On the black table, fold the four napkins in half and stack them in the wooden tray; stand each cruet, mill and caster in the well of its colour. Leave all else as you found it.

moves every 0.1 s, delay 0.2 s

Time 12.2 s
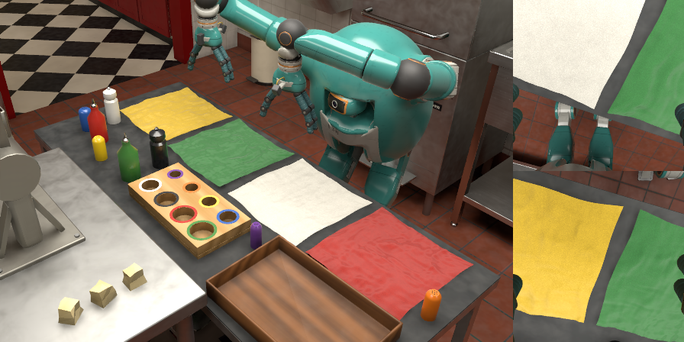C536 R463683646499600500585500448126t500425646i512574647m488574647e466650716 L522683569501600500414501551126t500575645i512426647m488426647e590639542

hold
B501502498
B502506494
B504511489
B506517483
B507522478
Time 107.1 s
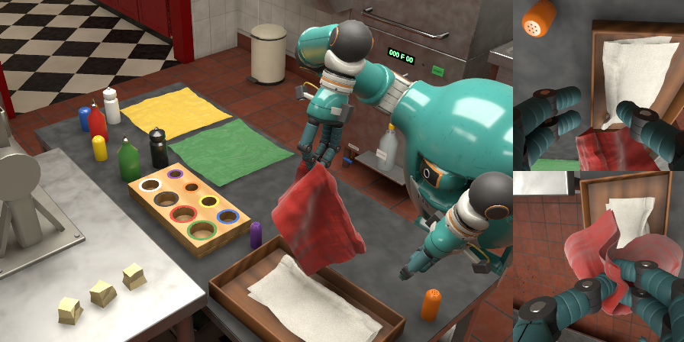C536 R528646463473593474566537565000t500506641i512517644m488516645e534624544 L576682433469591527429497429031t500525645i512477646m488477647e667648418

R519499517 L514501513507501505500t500502500i500498500m500498500
R521499519 L515502514507500505500t500504500i500496500m500496500
R522499520 L516502515507500506500t500502500i500498500m500498500
R522500522 L516503516507500506500t500503500i500496500m500497500e528501504
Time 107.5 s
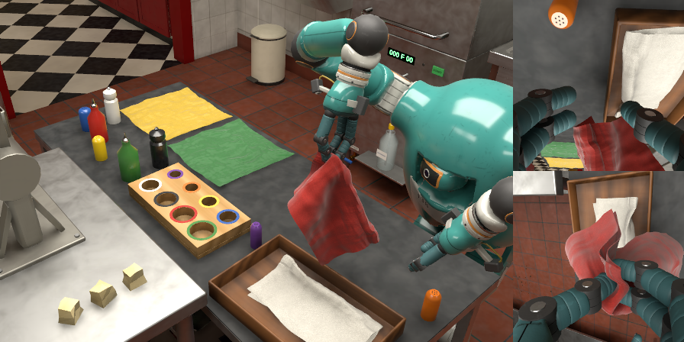C536 R536645469473593474566537565000t500506641i512517644m488516645e532623549 L582682439464586536428500430038t500528645i512473646m488473647e676650418

R523500523 L516504516507500506500i500498500e529499506
R524500524e499493515 L516505517507500506500t500503500i500497500m500497500
R525500525 L516507517507501507500t500502500m500498500
R525499527 L516507518507501507500t500503500i500497500m500497500
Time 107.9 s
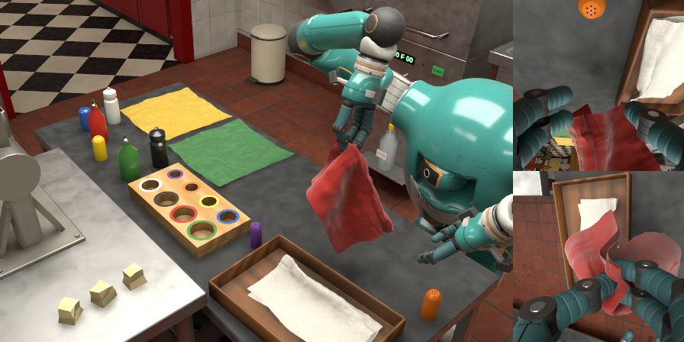C536 R545645479473593474566538565000t500506641i512517644m488516645e531621555 L588683446456578544429500430044t500531645i512470646m488470647e688650420

R526500527 L516507518507500506500t500502500i500498500
R522500524 L513506516506500505500t500503500i500498500m500497500
R517500519 L510505513504500504500t500502500i500498500
R510500511 L506504507503500502500
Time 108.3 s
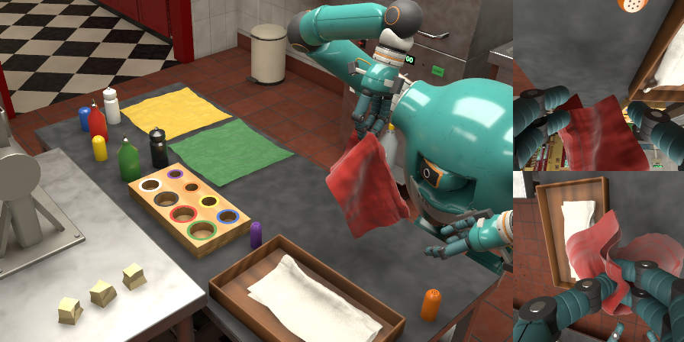C536 R556644490473593474566538565000t500506641i512517644m488516645e531618561 L595686454449569552429500430049t500534645i512467646m488468647e700651424

R504500504
L500500500
hold
hold
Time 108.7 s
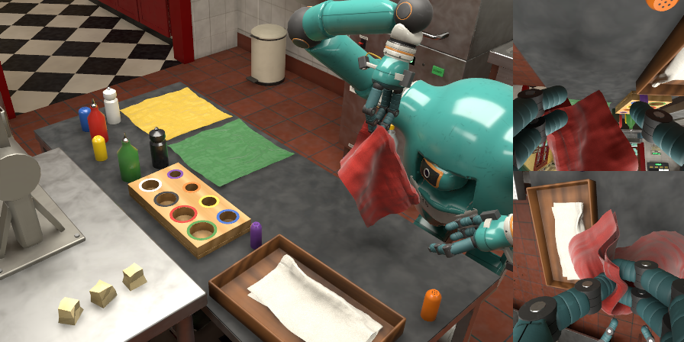C536 R561644496473593474566537565000t500506641i512517644m488516645e531617563 L598687457446564555429500430053t500535645i512466646m488466647e704650426

hold
hold
hold
hold
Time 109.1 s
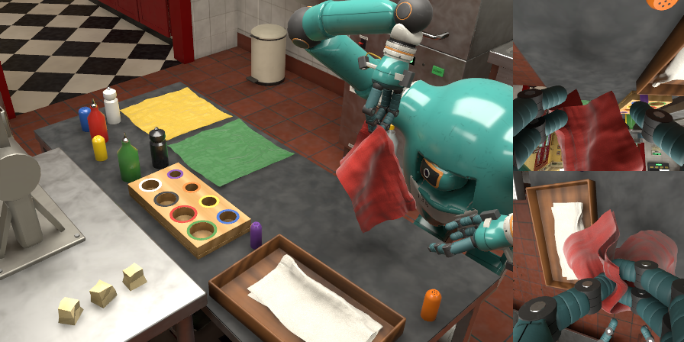C536 R561644496473593474566537565000t500506641i512517644m488516645e531617563 L598687458447564555429501430053t500535645i512466646m488466647e704650426

hold
hold
hold
hold
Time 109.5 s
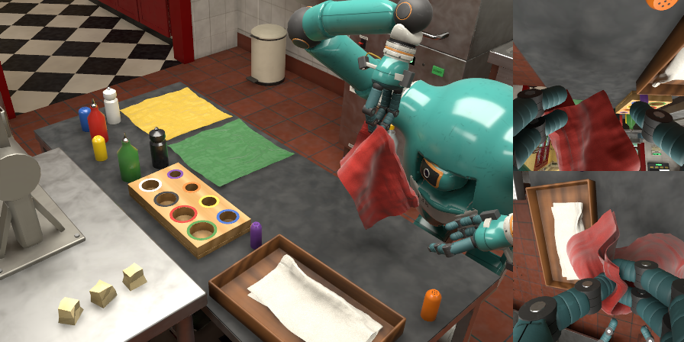C536 R561644496473593474566537565000t500506641i512517644m488516645e531617563 L598687457447565555429501430053t500535645i512466646m488466647e704650426

hold
hold
hold
hold
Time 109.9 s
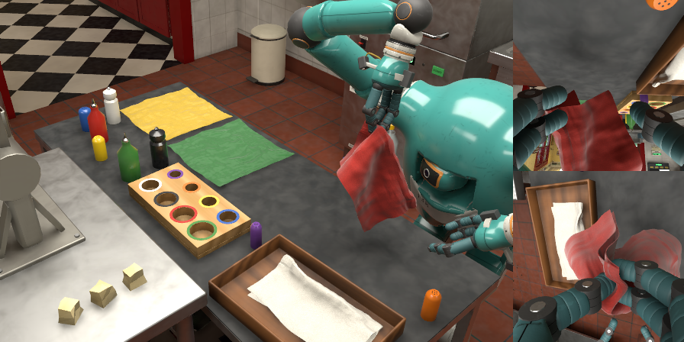C536 R561644496473593474566537565000t500506641i512517644m488516645e531617563 L598687457447565555429501430053t500535645i512466646m488466647e704650426

hold
hold
hold
hold
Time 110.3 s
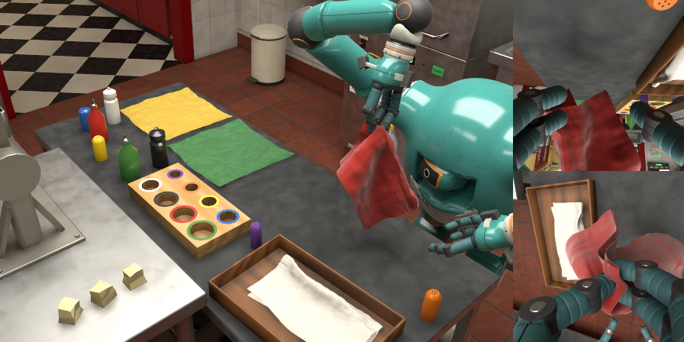C536 R561644496473593474566537565000t500506641i512517644m488516645e531617563 L598687457447565555429501430053t500535645i512466646m488466647e704650426

hold
hold
hold
hold
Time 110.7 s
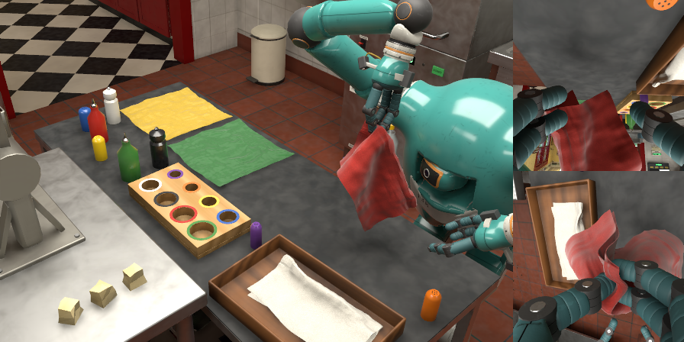C536 R561644496473593474566537565000t500506641i512517644m488516645e531617563 L598687457447565555429501430053t500535645i512466646m488466647e704650426

hold
hold
hold
hold
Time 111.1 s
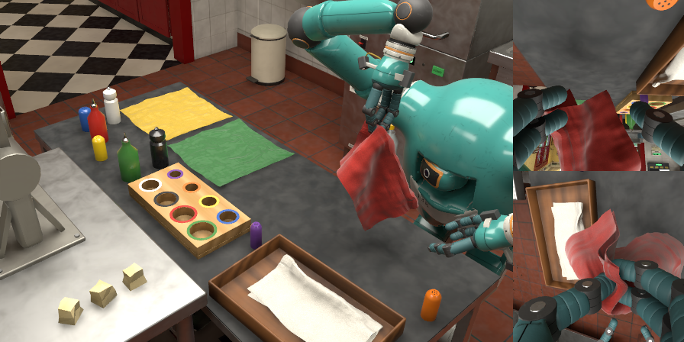C536 R561644496473593474566537565000t500506641i512517644m488516645e531617563 L598687457447565555429501430053t500535645i512466646m488466647e704650426

hold
hold
hold
hold
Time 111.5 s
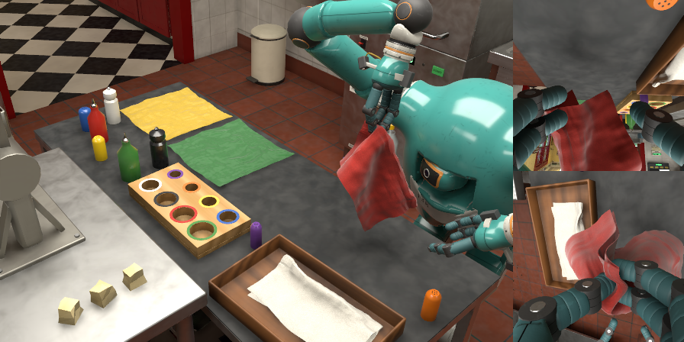C536 R561644496473593474566537565000t500506641i512517644m488516645e531617563 L598687457447565555429501430053t500535645i512466646m488466647e704650426

hold
hold
hold
hold
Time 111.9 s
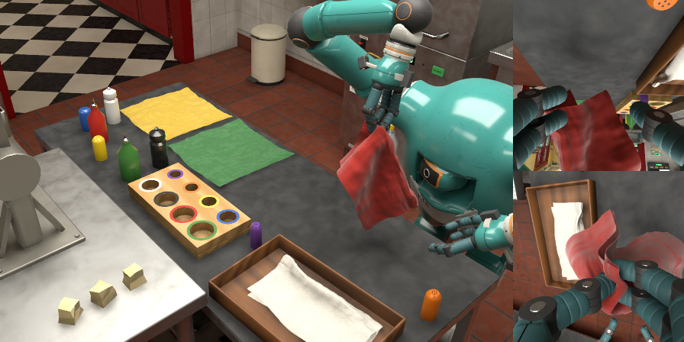C536 R561644496473593474566537565000t500506641i512517644m488516645e531617563 L598687457447565555429501430053t500535645i512466646m488466647e704650426

hold
hold
hold
hold
hold
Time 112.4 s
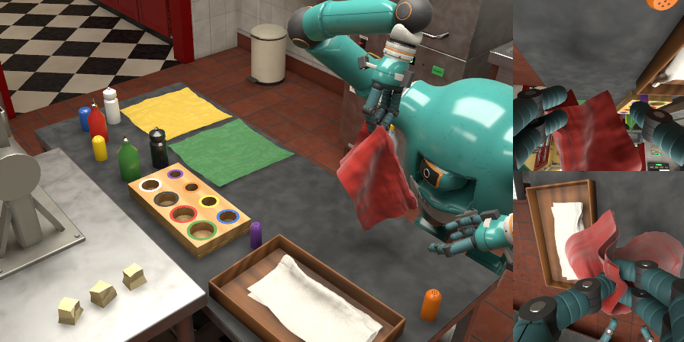C536 R561644496473593474566537565000t500506641i512517644m488516645e531617563 L598687457447565555429501430053t500535645i512466646m488466647e704650426

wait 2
R499500500500502500500 L499499501500500501500
R499500499500504500500 L498498503
R499500498500505500500 L497497504501499501500
R499500498500507500500 L496496505502499501500t500501500i500499500m500499500
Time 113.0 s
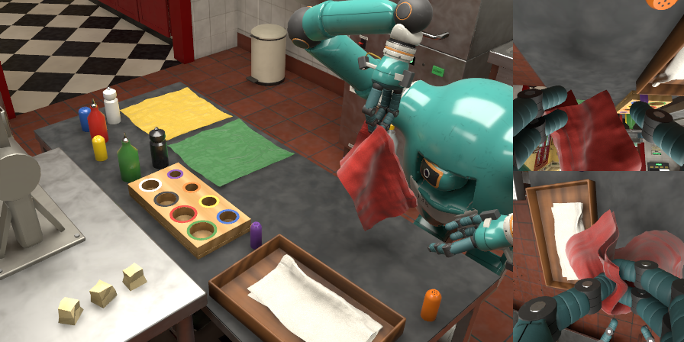C536 R561644496473593474567537564000t500506641i512517644m488516645e531617563 L597687458446564555429500430053t500535645i512466646m488466647e704650426

R498500498500508500500 L496495506502499502500
R498500498500508500500 L496495507501498502500
R498500498500508500500 L496495506501498501500m500499500
R498500498500507501500 L495495506502499501500t500501500i500499500m500499500
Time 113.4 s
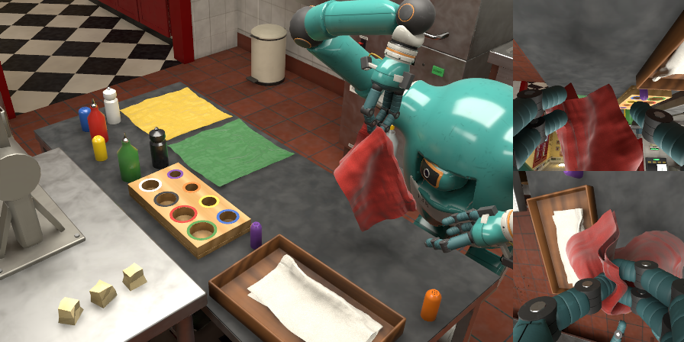C536 R560644495471593477573537558000t500506641i512517644m488516646e532616562 L596685460444562555430500429054t500536645i512465646m488465647e703650426

R498500498500507500500 L495496506502499501500
R498499498499508500500 L495496506502498502500t500501500i500499500m500499500
R499499498499508500500 L495495506
R499500498500508500500 L496495506501499501500t500501500i500499500m500499500
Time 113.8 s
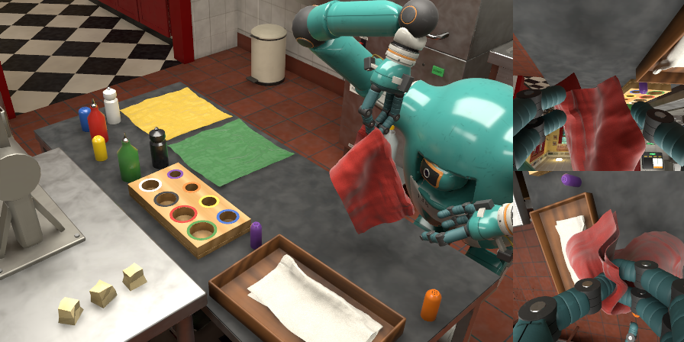C536 R559645494468593481579537549000t500506641i512517644m488515646e534615560 L594683462442560555431501427055t500537645i512465646m488465647e703650425

R498501498500508500500 L496495505501498501500m500499500
R498500498500507500500 L495495505502498502500t500501500i500498500
R498500498500507500500 L495495506m500499500
R498500498500508500500 L496496506501499502500t500501500m500499500
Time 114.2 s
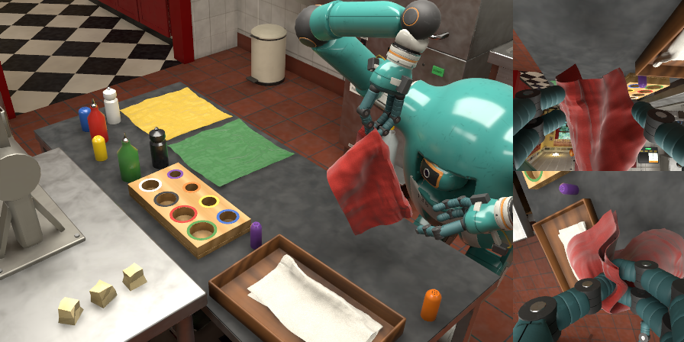C536 R559645493466593484584537539000t500506641i512517644m488515646e535615559 L592681465440558555433500426056t500537645i512464646m488464647e702650425

R498500498500508500500 L496495506501498502500
R499500498500507500500e506496498 L496495506502498501500m500499500
R499500499500506500500 L496496505502499501500
R499499499500505500500 L497497503
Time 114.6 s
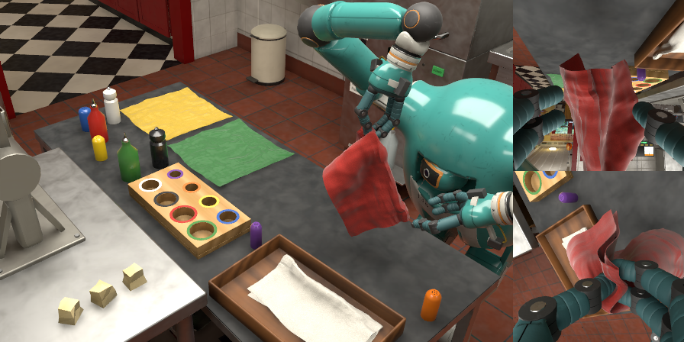C536 R558645492465593488588537529000t500506641i512517644m488515646e537614557 L590679467437555554435500424058t500538645i512463646m488463647e701650425

hold
hold
L500500500
hold
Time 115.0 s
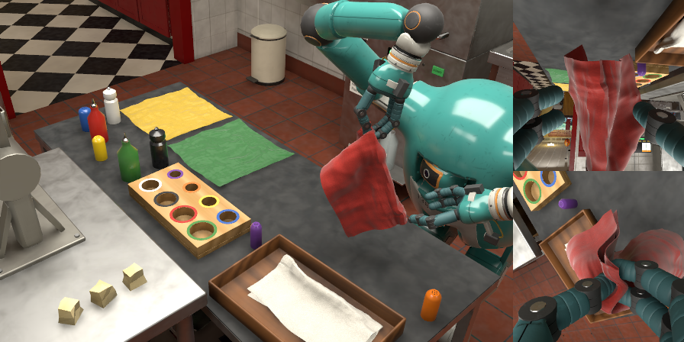C536 R558644492464593491590537523000t500506641i512517644m488515646e538613556 L588677469436554555436501423059t500538645i512463646m488463646e700651424

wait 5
L500501501t500502500i500498500m500498500
L500501502500501500500t500504500i500496500m500496500
L500501502501502499500t500504500m500496500
L500501503501502499500t500504500i500496500m500496500
L499502504501502499500t500504500i500496500m500496500
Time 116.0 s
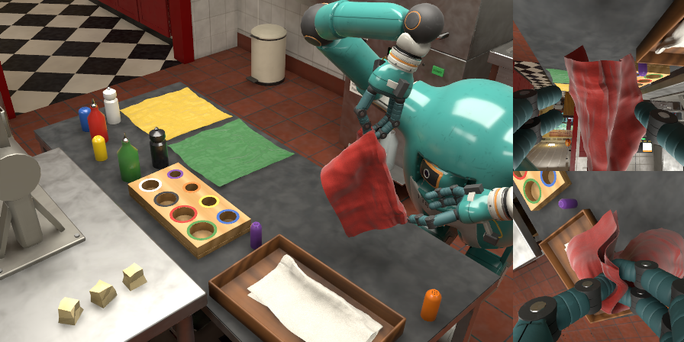C536 R558644492464593491590537523000t500506641i512517644m488515646e538613556 L588678469436554555435501424063t500540645i512461646m488461646e700651424

L498502505501502499500t500504500i500496500m500496500
L497503505502502499500t500505500i500495500m500495500
L496504505502502499500
L496504505501503499500t500505500i500495500m500495500
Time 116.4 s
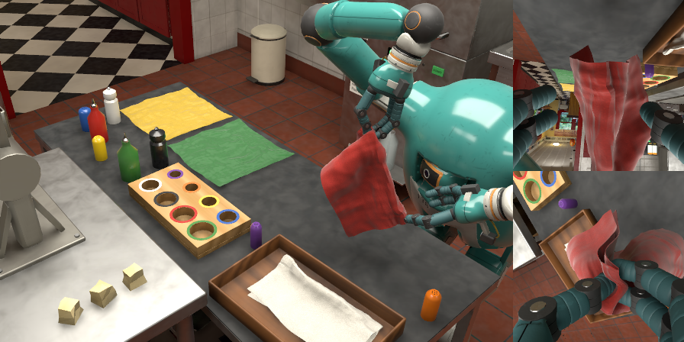C536 R558644492464593491590537523000t500506641i512517644m488515646e538613556 L588678471439554558433503426072t500545645i512456646m488457647e698651423

L496504506501503499500
L495505506501502499500t500505500i500495500m500495500
L494505507501502499500t500503500i500497500m500497500
L494505507t500504500i500496500m500496500
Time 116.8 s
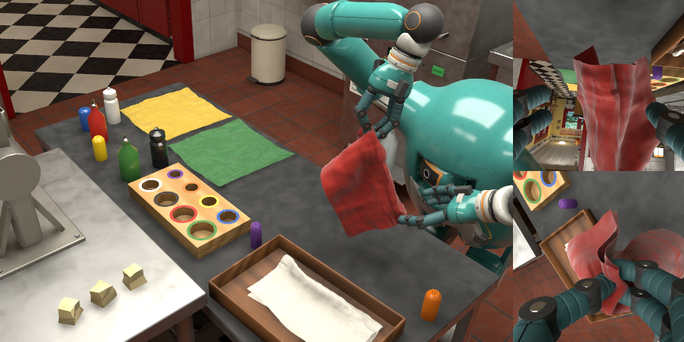C536 R558644492464593491590537523000t500506641i512517644m488515646e538613556 L586680474442553562430506429081t500550645i512452646m488452647e694652421

L493506507500501500500
L491508509i500497500m500497500
L489509510t500502500e484499497
L487511511
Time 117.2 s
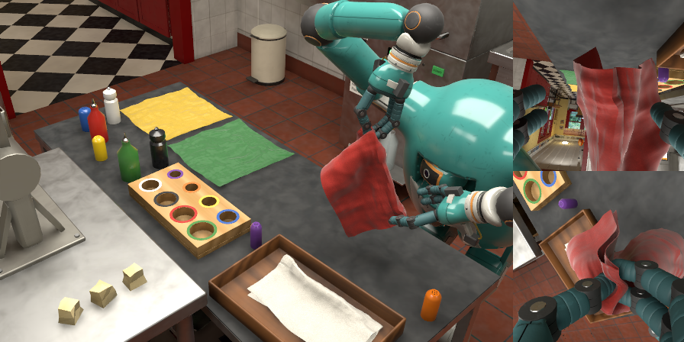C536 R558644492464593491590537523000t500506641i512517644m488515646e538613556 L583683477444553563429507430089t500554645i512448646m488448647e689654420

L486512512
L488510511
L491507507
L495504504
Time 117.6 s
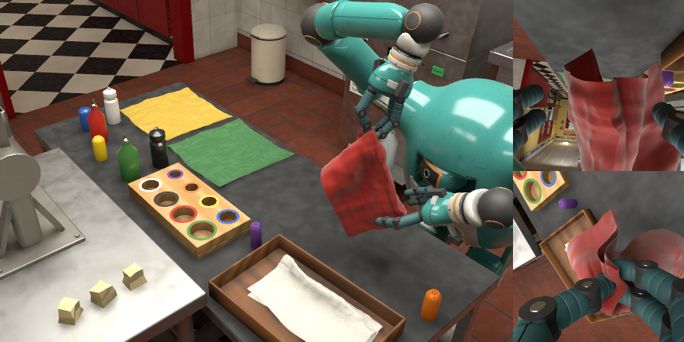C536 R558644492464593491590537523000t500506641i512517644m488515646e538613556 L578688482444553563428507431092t500555645i512447646m488447647e682654418

hold
hold
hold
L501499498t500493500i500506500m500505500
L502498497
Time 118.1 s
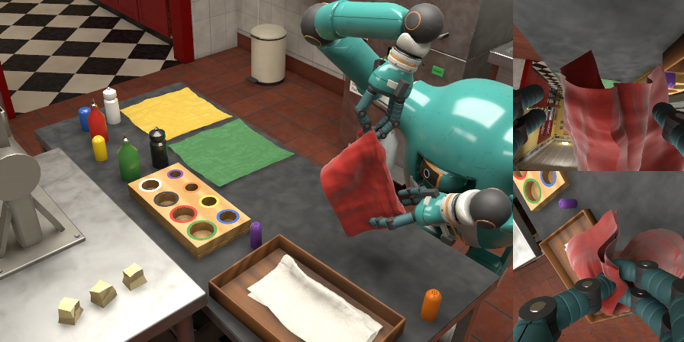C536 R558644492464593491590537523000t500506641i512517644m488515646e538613556 L576689483444553563429507430092t500555645i512447646m488447647e678655417

Lm500505500
Lt500498500i500506500m500505500
Li500505500m500505500
Lt500499500i500505500m500505500
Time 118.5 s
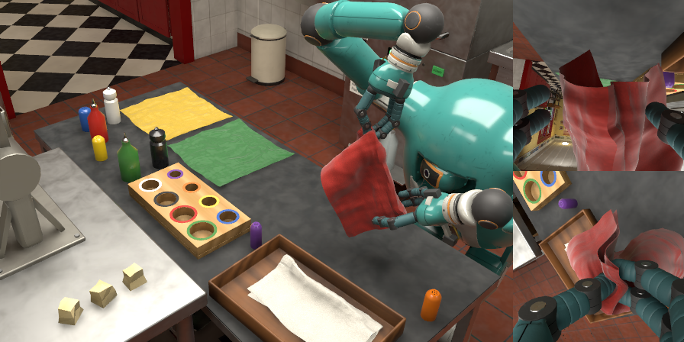C536 R558644492464593491590537523000t500506641i512517644m488515646e538613556 L576689482444553563429507430080t500549645i512452646m488451647e679655417

Lt500497500i500505500m500505500
Lt500496500i500505500m500505500
Lt500496500i500505500m500505500
Lt500496500i500505500m500505500
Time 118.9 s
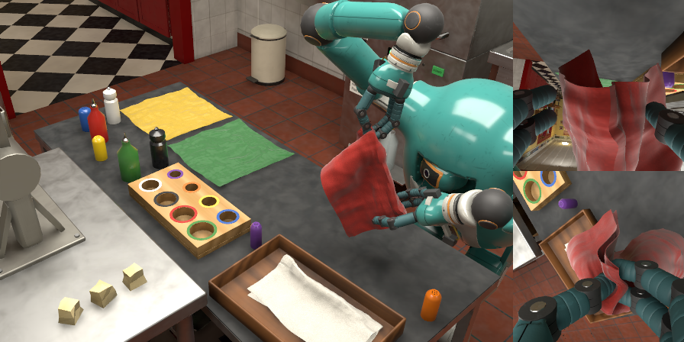C536 R558644492464593491590537523000t500506641i512517644m488515646e538613556 L576689482444553563429507430073t500547645i512458646m488457647e679655417

Lt500495500i500505500m500505500
Lt500495500i500505500m500505500
Lt500495500i500505500m500505500
Lt500495500i500505500m500505500
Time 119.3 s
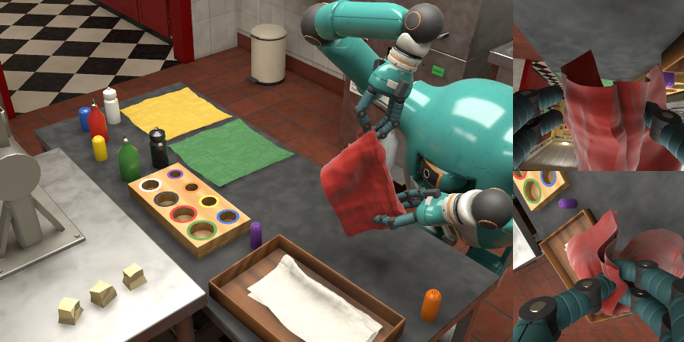C536 R558644492464593491590537523000t500506641i512517644m488515646e538613556 L576689482444553563429507430063t500542645i512463646m488462647e679655417

Lt500495500i500505500m500505500
Lt500495500i500505500m500505500
Lt500495500i500505500m500505500
Lt500495500i500505500m500505500
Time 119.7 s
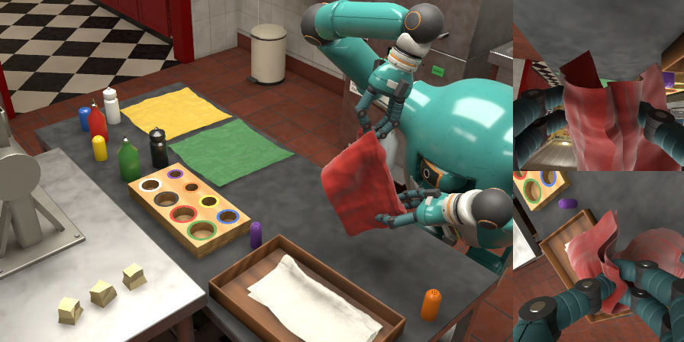C536 R558644492464593491590537523000t500506641i512517644m488515646e538613556 L576689482444553563429507430052t500537645i512469646m488468647e679655417

Lt500495500i500505500m500505500
Lt500495500i500505500m500505500
Lt500495500i500505500m500505500
Lt500495500i500505500m500505500
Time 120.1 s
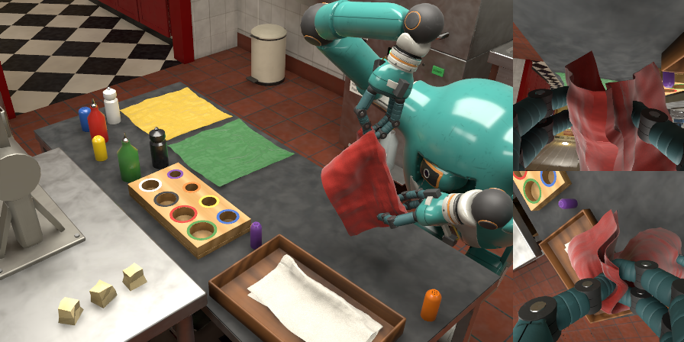C536 R558644492464593491590537523000t500506641i512517644m488515646e538613556 L576689482444553563429507430040t500531645i512474646m488473647e679655417

Lt500495500i500505500m500505500
Lt500495500i500505500m500505500
Lt500495500i500505500m500505500
Lt500495500i500505500m500505500
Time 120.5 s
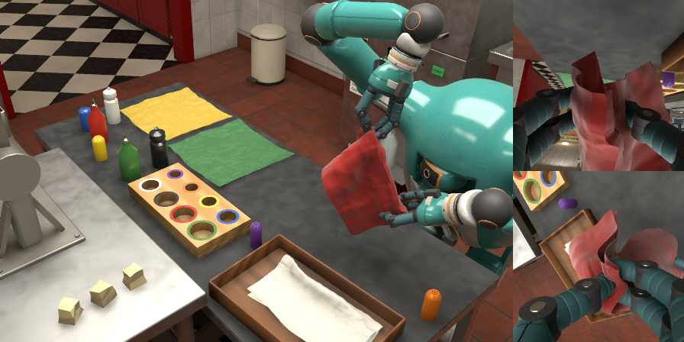C536 R558644492464593491590537523000t500506641i512517644m488515646e538613556 L576689482444553563429507430029t500525645i512480646m488479647e679655417

Lt500495500i500505500m500505500
Lt500495500i500505500m500505500
Lt500495500i500505500m500505500
Lt500495500i500505500m500505500
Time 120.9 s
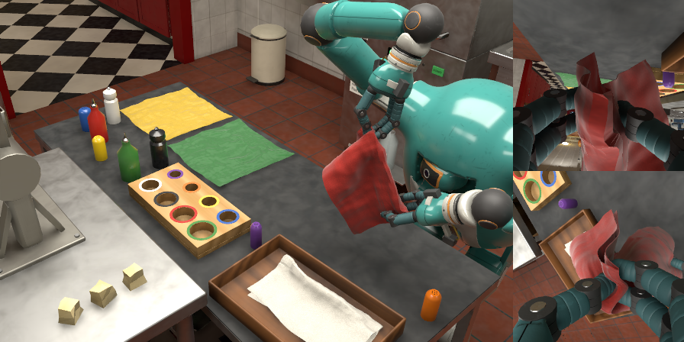C536 R558644492464593491590537523000t500506641i512517644m488515646e538613556 L576689482444553563429507430017t500519645i512485646m488484647e679655417

Lt500495500i500505500m500505500
Lt500495500i500505500m500505500
Lt500495500i500505500m500505500
Lt500495500i500505500m500506500
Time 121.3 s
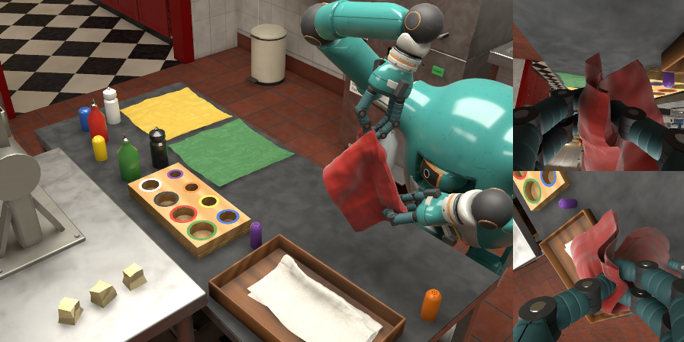C536 R558644492464593491590537523000t500506641i512517644m488515646e538613556 L576689482444553563429507430006t500513645i512491647m488490647e679655417

Lt500495500i500505500m500506500
Lt500495500i500505500m500506500
Lt500494499i500506499m500506499
Lt500492497i500507497m500507497
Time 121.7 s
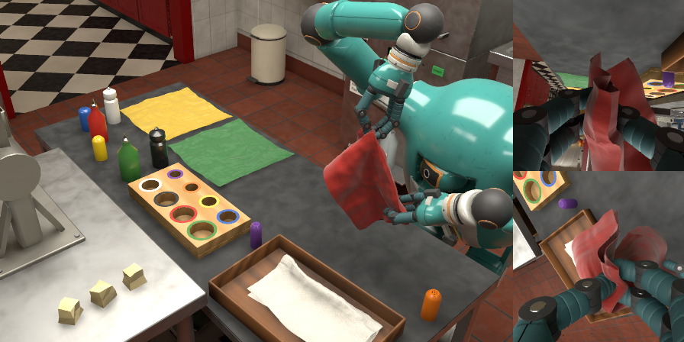C536 R558644492464593491590537523000t500506641i512517644m488515646e538613556 L576689482444553563429507430000t500510646i512494648m488495648e679655417

Lt500480490i500517492m500517492
Lt500470481i500525486m500524486
Lt500468479i500527484m500526484
Li500526485
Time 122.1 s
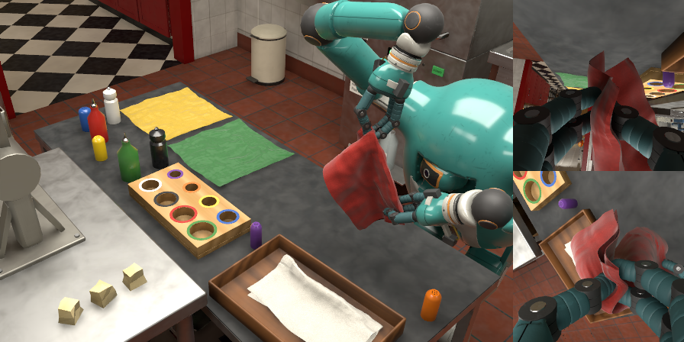C536 R558644492464593491590537523000t500506641i512517644m488515646e538613556 L576689482444553563429507430000t500509646i512496648m488497648e679655417

Lm500524486
hold
hold
hold
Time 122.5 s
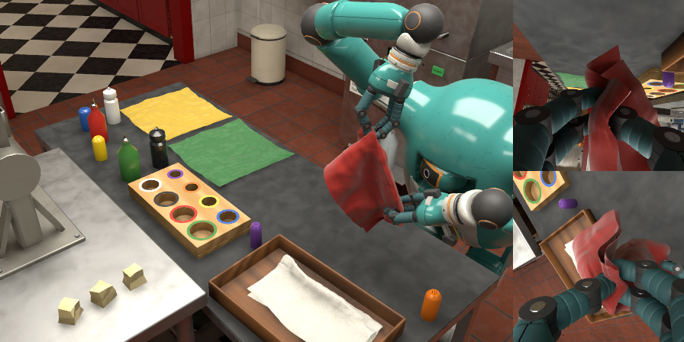C536 R558644492464593491590537523000t500506641i512517644m488515646e538613556 L576689482444553563429507430000t500508646i512496647m488498647e679655417

hold
hold
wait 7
R498502501500499500500 L501500498499500499500
R497504502501498499500 L502499495497500497500
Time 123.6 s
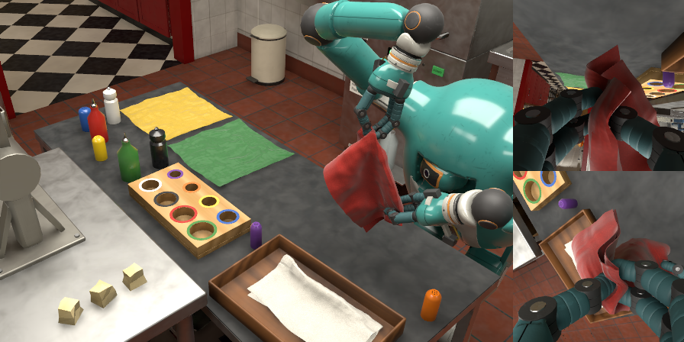C536 R558644492464593491590537523000t500506641i512517644m488515646e538613556 L576689482444553563429507430000t500508646i512496647m488498647e679655417

R495506503501496498500 L503499493494500495500
R494507503501495497500 L504499491492500494500
R493508503502495497500 L504499490492500494500
R494509503502495497500 L504499490492500494500
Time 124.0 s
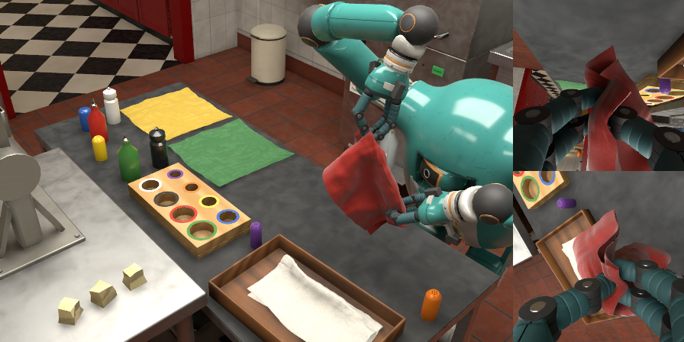C536 R556646493466594490589535527000t500506641i512517644m488515646e536614557 L577688480447560560429506430000t500508646i512496647m488498647e679653418

R495510503502495497500 L504498491491500494500
R495510503502494496500 L503497491491500493500
R494510503502494496500 L503497491492500493500
R494510502501495497500 L503498491492500494500
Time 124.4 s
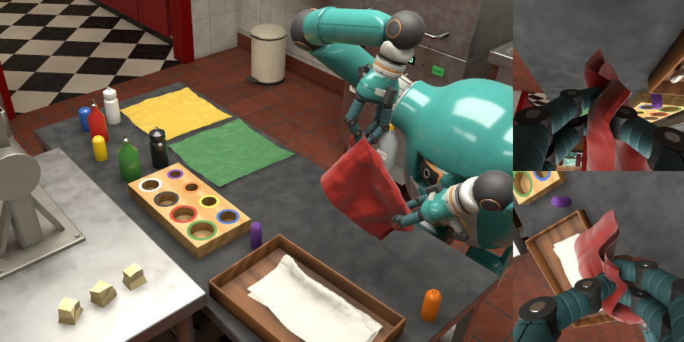C536 R554650494471595491589530535000t500506641i512517644m488515646e532617559 L579688476453571552429504429000t500508646i512496647m488498647e677650418

R495511502501495497500 L503498492491500494500
R495511502502495497500 L502497492491500493500
R495511502502495497500 L502496492492500493500
R496511502502495497500 L502496492492500494500
